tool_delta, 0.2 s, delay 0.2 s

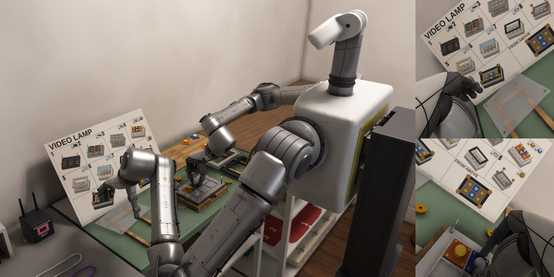R -40 776 1186, -2 100 0, -76 -2 64, 10, tips 15 31 134, 17 69 135, 7 47 74, -11 44 67. L -256 708 935, 0 100 0, 77 0 -63, 104, tips 8 20 127, 25 -123 129, 7 -122 130, -12 -123 125. Base. Camera 830, 0 45 89, 100 -1 0

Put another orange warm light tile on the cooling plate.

R481511472500500504512t498492500i499509500m500499506r500499505 L500500500t500500500i500499500m500500500r500499500 B500500500
